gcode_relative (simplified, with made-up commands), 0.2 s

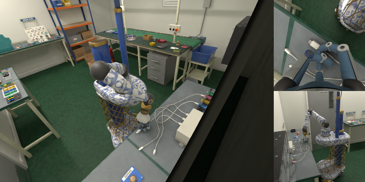R 366 -150 5, -1 -33 -94, 2 94 -33, 14, tips 0 28 102, 8 4 134, -8 4 135. Base. Camera 724 -497 759, -56 54 -63, 73 68 -7

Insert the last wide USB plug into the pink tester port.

G91 G1 X0.0 Y0.0 Z0.0 A0.0 B0.0 C0.0 S11.0
M100 (index) -6.8 -3.3 -5.1
M100 (middle) 8.1 -5.1 -6.2
